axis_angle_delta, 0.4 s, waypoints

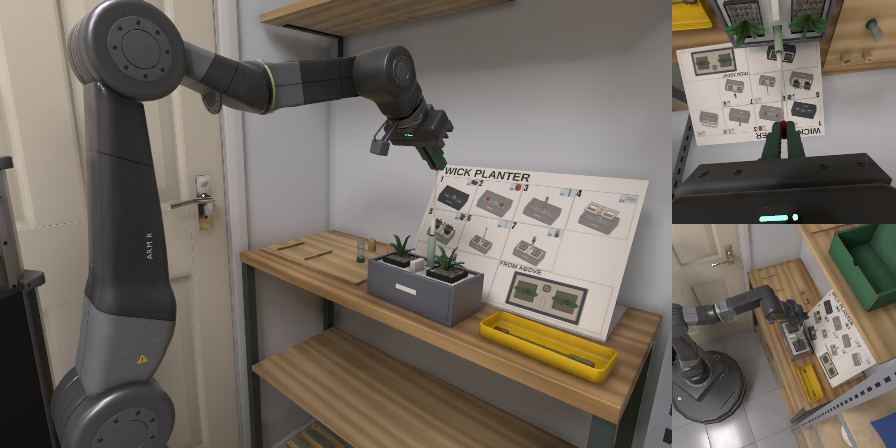R 449 452 289, 41 61 -67, -83 56 0, 8. Base. Camera 428 -360 357, -21 95 -24, 98 22 1

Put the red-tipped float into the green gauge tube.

position: 0.0 0.1 -7.2; gripper: 0.0
base: 0.0 0.0 0.0
